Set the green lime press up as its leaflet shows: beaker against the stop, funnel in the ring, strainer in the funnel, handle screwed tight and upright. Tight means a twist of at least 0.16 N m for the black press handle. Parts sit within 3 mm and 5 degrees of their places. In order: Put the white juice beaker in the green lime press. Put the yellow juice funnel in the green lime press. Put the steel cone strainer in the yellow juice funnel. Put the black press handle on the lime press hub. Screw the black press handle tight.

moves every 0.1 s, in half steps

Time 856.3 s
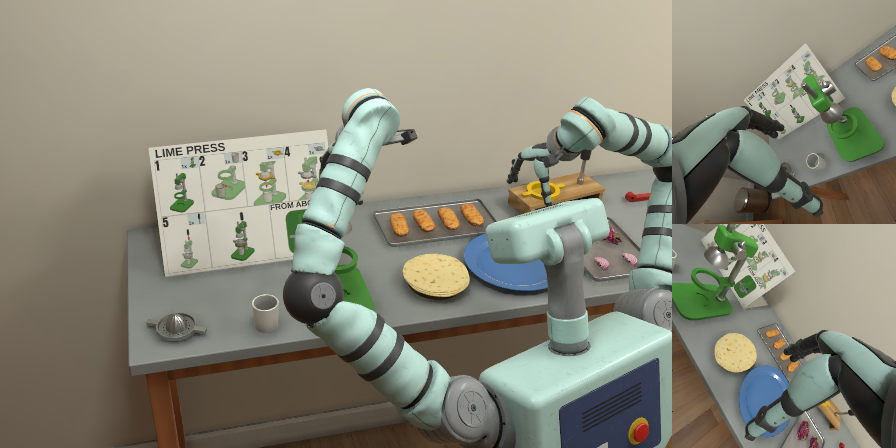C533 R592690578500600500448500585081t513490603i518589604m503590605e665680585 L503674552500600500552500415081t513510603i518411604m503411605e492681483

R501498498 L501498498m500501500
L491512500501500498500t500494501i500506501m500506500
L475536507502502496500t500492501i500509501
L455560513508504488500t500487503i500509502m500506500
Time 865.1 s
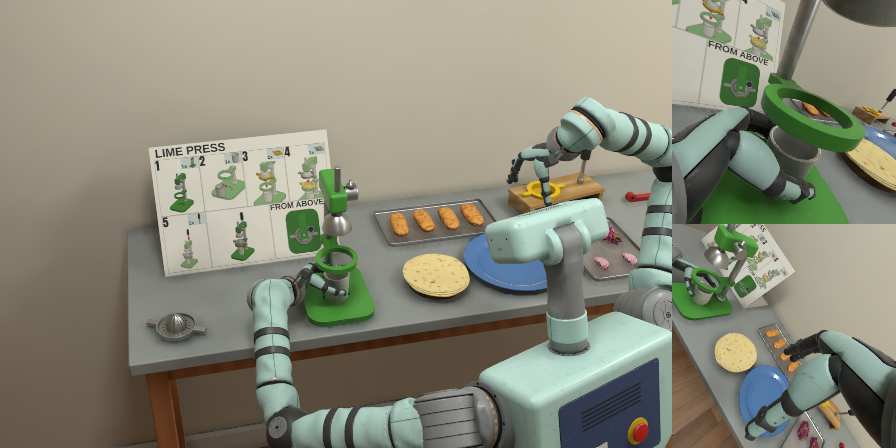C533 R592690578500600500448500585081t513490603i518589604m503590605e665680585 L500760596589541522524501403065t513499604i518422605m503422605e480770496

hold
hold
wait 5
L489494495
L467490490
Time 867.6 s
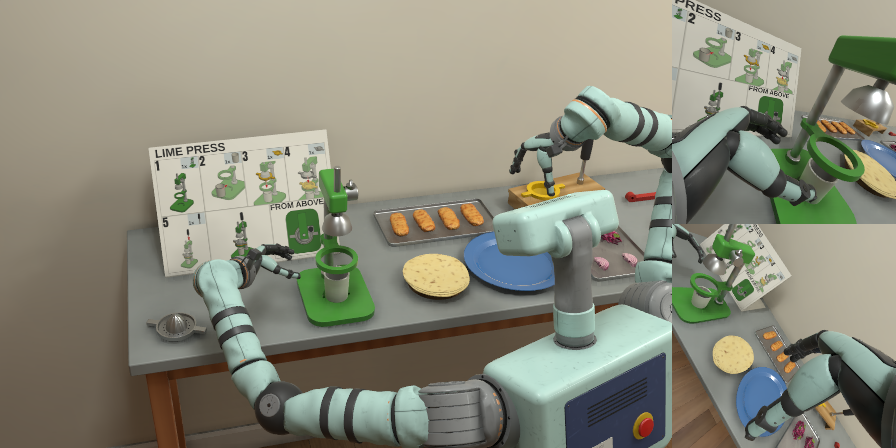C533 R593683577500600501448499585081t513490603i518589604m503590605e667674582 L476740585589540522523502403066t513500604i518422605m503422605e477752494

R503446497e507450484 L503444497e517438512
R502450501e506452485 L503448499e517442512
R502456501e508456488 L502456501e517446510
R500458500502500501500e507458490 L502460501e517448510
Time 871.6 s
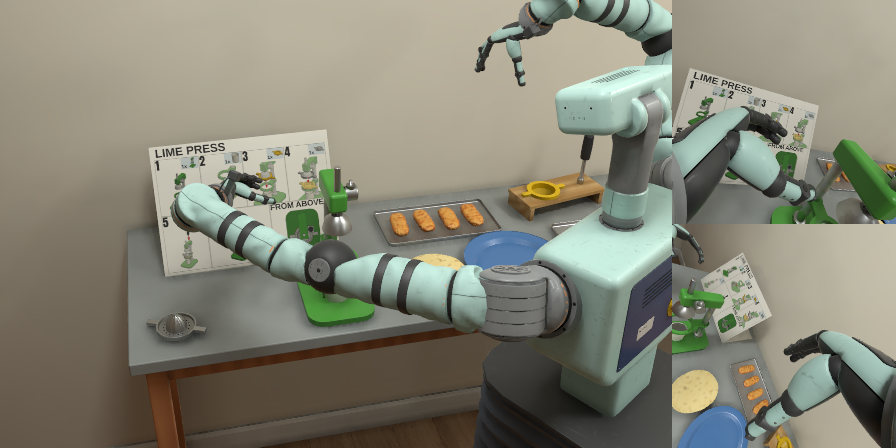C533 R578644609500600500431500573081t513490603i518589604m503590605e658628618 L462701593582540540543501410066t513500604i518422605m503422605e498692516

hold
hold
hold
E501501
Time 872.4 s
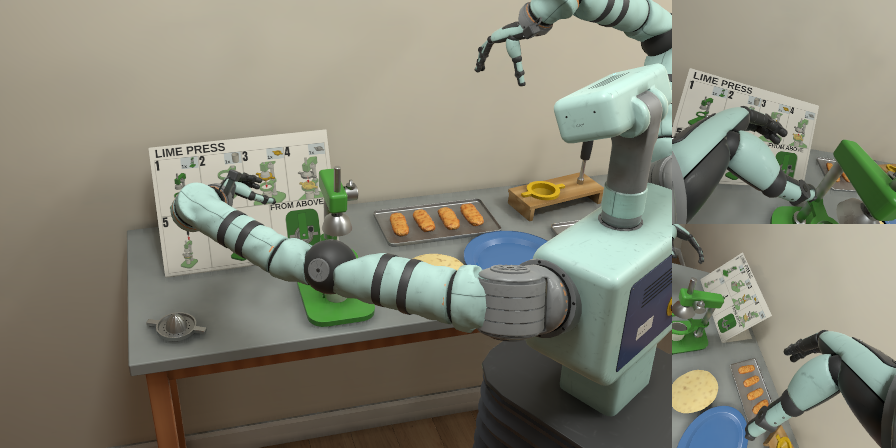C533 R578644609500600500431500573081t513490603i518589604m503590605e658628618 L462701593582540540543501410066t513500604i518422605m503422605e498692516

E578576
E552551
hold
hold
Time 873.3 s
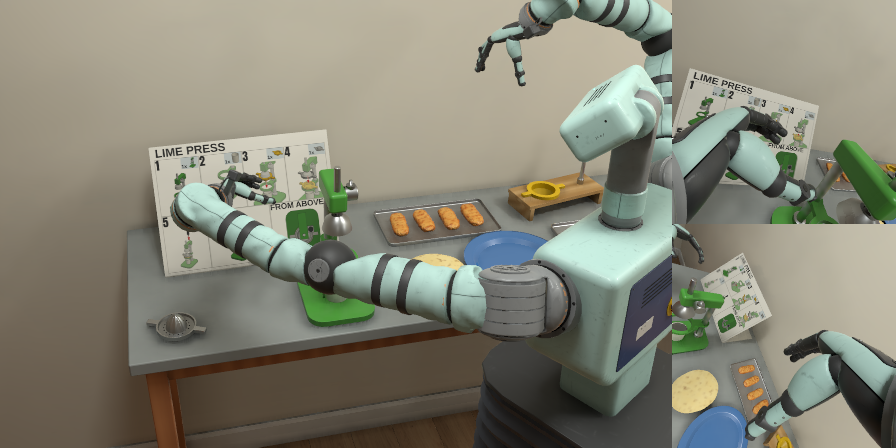C533 R578644609500600500431500573081t513490603i518589604m503590605e658628618 L462701593582540540543501410066t513500604i518422605m503422605e498692516

R529536534t500508501i500492501m500492500 L519494441503500512500
R539552547500502500500t500511501i500489501m500488500 L529492414504500523500
R549566562500506500500t500513500i500488500m500488500 L536488394505502536500
R556574569501506502500t500511500i500489500m500488500 L540488385506504547500
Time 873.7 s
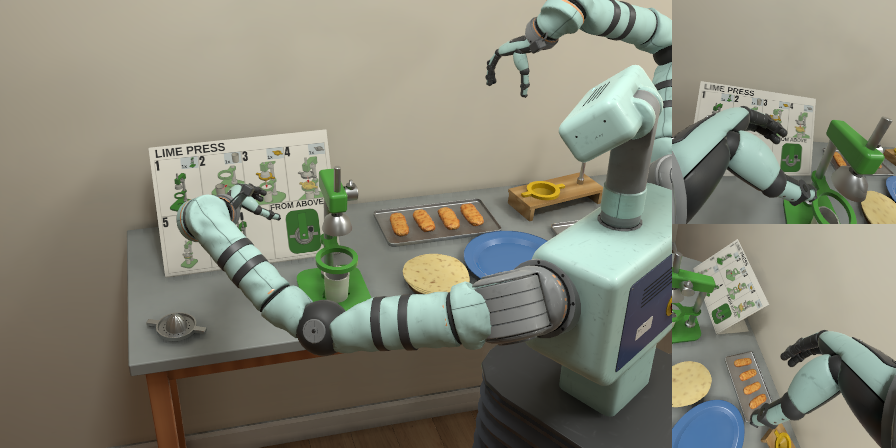C533 R585656619500600500433500574064t513501605i518577606m503578605e669637622 L467700576573554542543511410066t513500604i518422605m503422605e496711494

R557576571501506502500t500512500i500489500m500488500 L540490382508504551500
R555578572500508500500t500514500i500489500m500488500 L539490383509504548500
R554578570502510499500t500513500i500489500m500488500 L537490384509506543500e526532404
R553576569503510501500t500506499i500497499m500498499 L530492400505506529500e525522423
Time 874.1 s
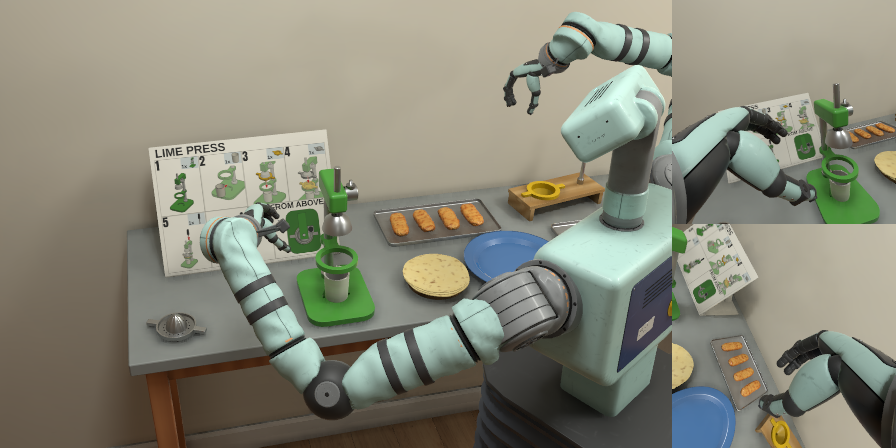C533 R597674635499600501437499578035t513516605i518563606m503563605e685649623 L474699550549574545534532411066t513500604i518422605m503422605e500720470

R553576569503510501500t500498500i500499500m500499500 L521496421501504513500e521510440
R553578571502510499500t500502500i500496500m500497500 L514496453
R554576573501510502500t501511498i500492499m500495499 L508498482
R554576573503512501500t500499500i500499500m500499500 L502498496
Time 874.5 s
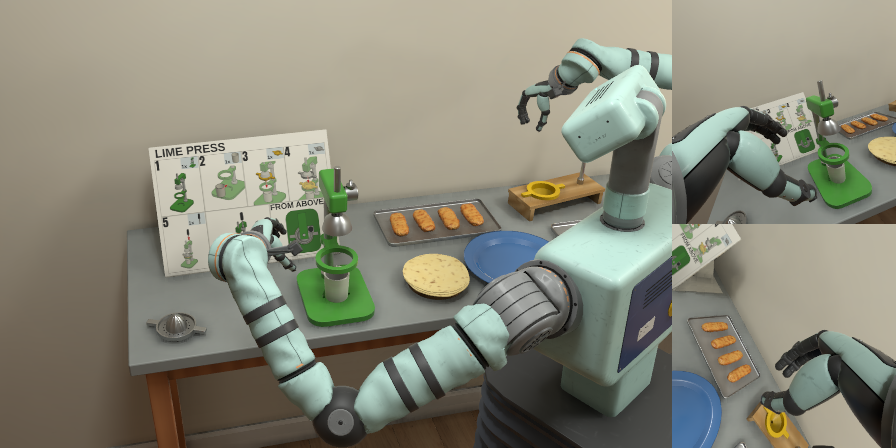C533 R609691651498600501443498582026t513520604i518558605m504560605e696657619 L477699539545577545531534411066t513500604i518422605m503422605e503722461

R555576572503512501500t500501500i500499500m500499500
R554576570503510501500t501513497i500491498m500495499 L502496499500500500500
R553576569503510501500t500499500i500499500m500501500
R554576570503510501500t500497501m500500501
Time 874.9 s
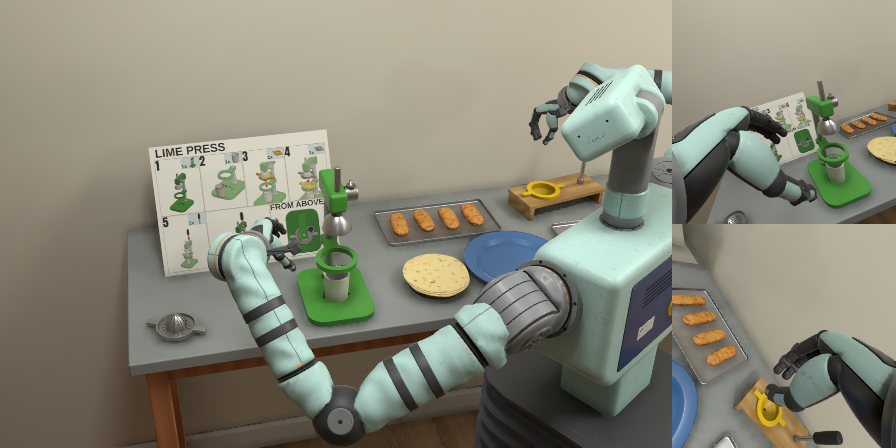C533 R620709667498600503450497586015t514527603i518553604m504557604e702661616 L477699539545577545531534411066t513500604i518422605m503422605e503721461

R554576570503510501500i500505501m500501501
R553576571503510501500
R553578571503510501500
R553576571503508501500
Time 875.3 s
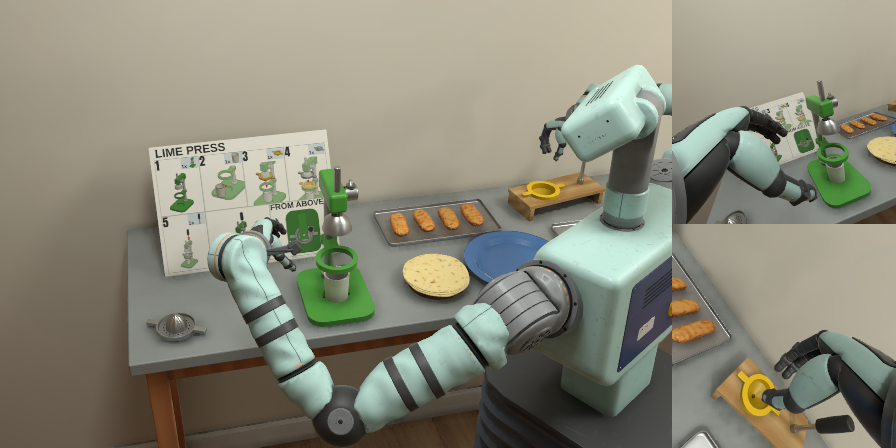C533 R632727683498600504456496590025t513521605i518558605m503558605e701663618 L477699539545577545531534411066t513500604i518422605m503422605e503721461

R553576571503506501500
R549578569503506501500
R548580567e459522537
R540568558503502501500
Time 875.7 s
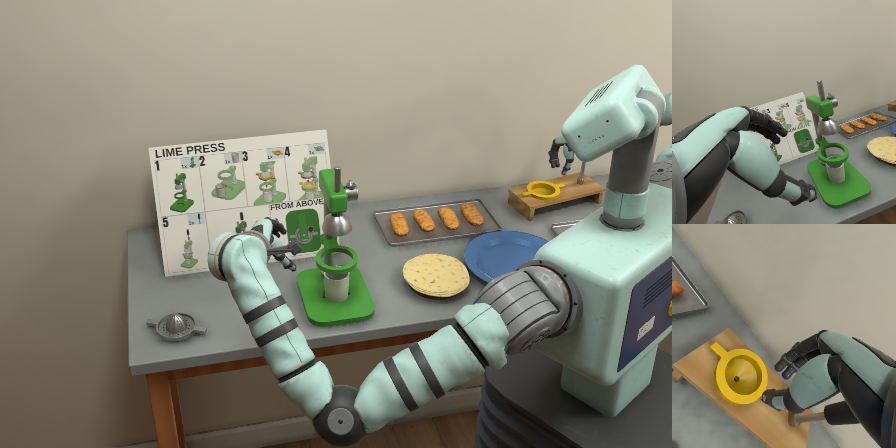C533 R644745698498600504459496591025t513520605i518558605m503558605e694667624 L477699539545577545531534411066t513500604i518422605m503422605e503722461

R529550546
R518530527
R506508510
hold
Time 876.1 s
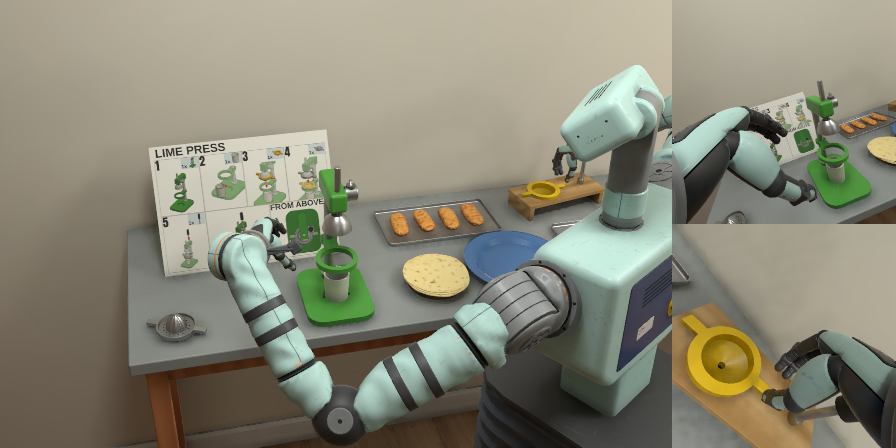C533 R648753705498600505460495591025t513520605i518558605m503558605e690670628 L477699539545577545530534411066t513500604i518422605m503422605e502722461

hold
R499496498
hold
hold
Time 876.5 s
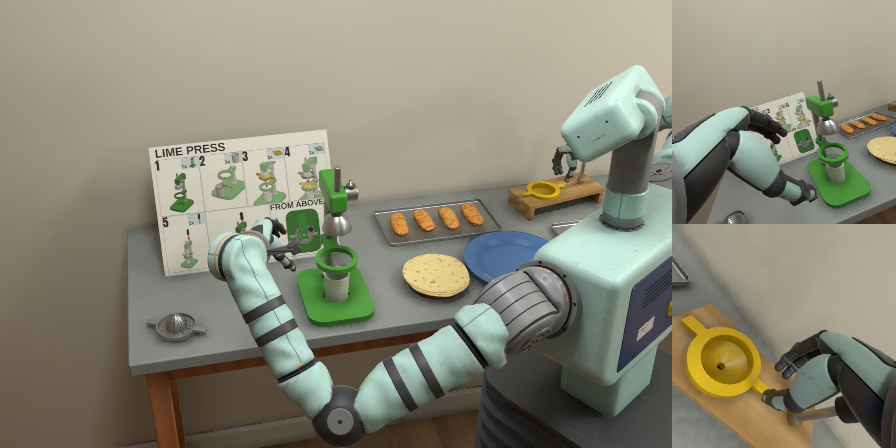C533 R648753705498600505460495591025t513520605i518558605m503558605e690670628 L477699539545577545531534411066t513500604i518422605m503422605e502722461

R498494497 L499500498
hold
R501496497
hold
hold
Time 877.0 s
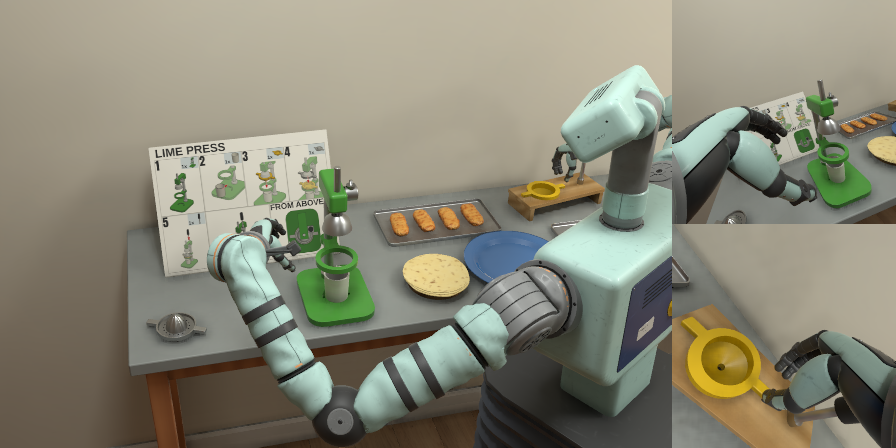C533 R648752704498600505460494591025t513520605i518558605m503558605e690670628 L476699539545577545531534411066t513500604i518422605m503422605e503722461

R502516499
R500536500t500504500i500498500m500497500
R500536500t500506500i500496500m500495500
R500526500t500506500i500496500m500495500
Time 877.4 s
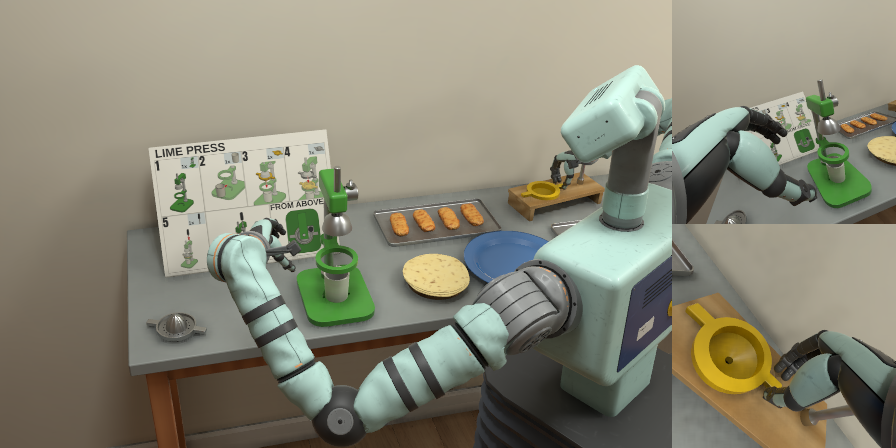C533 R647760705498600505460495591018t513524605i518555605m503555605e688673630 L476700539545577545531534411066t513500604i518422605m503422605e503722461

R502512499t500505500i500496500m500495500
Rt500505500i500496500m500495500
Rt500505500i500496500m500495500
R501504502t500499500i500495500m500500499
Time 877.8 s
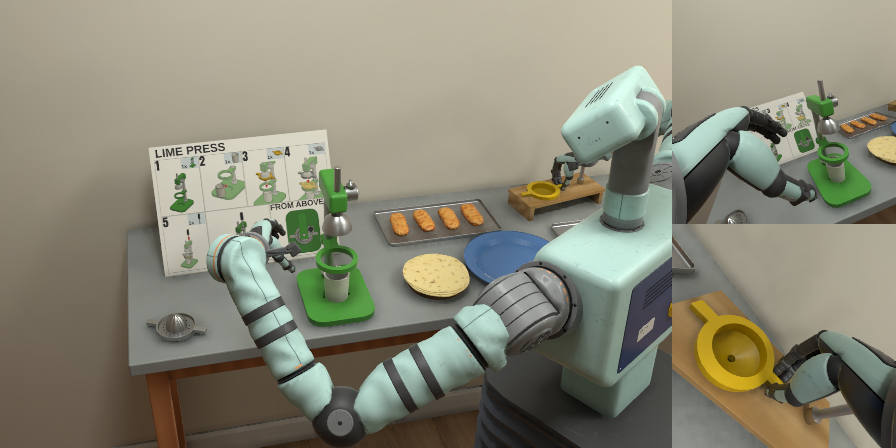C533 R648760704498600505460494591011t513527605i518551606m503551606e687674630 L476699539545577545531534411066t513500604i518422605m503422605e502722461

Rt500508497i500496498m500497498
Rt502523490i499487494m500492496
Rt505535482i499480490m501488495
R501500502t506538478i499478489m501487494
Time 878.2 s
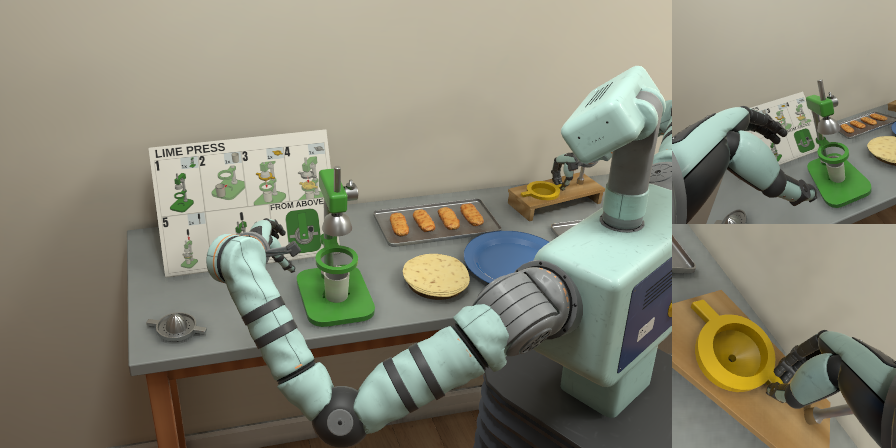C533 R647760704498600505460495591008t513529604i516550604m504550605e687674630 L476700539545577545531534411066t513500604i518422605m503422605e502722461

R501492502i500477488
R501482502m500487493 L502496499
R503464501
R503452498t505535479i500478489
